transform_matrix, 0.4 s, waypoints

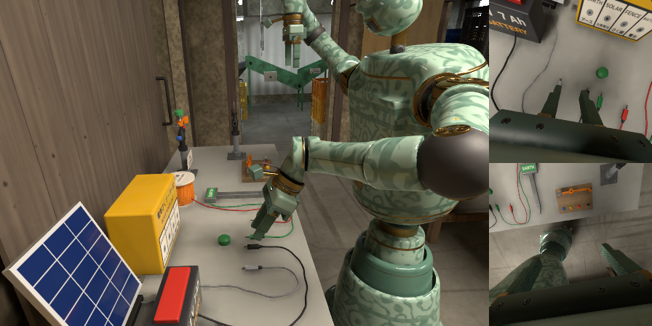R 308 -272 433, 0 0 -100, 0 -100 0, 110. L 504 229 98, 51 -2 -86, -3 -100 1, 34. Base. Camera 571 813 499, -7 -93 -37, -100 9 -4
right matrix: 1.000 -0.002 -0.001 0.308 -0.002 -1.000 0.003 -0.272 -0.001 -0.003 -1.000 0.433; gripper: 0.110
left matrix: 0.861 -0.032 0.507 0.504 -0.025 -0.999 -0.021 0.229 0.507 0.005 -0.862 0.098; gripper: 0.034
base: 0.000 0.000 0.000

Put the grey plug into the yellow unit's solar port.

right matrix: 1.000 -0.002 0.000 0.308 -0.002 -1.000 0.002 -0.272 0.000 -0.002 -1.000 0.433
left matrix: 0.819 -0.041 0.572 0.509 -0.034 -0.999 -0.024 0.254 0.573 0.000 -0.820 0.063
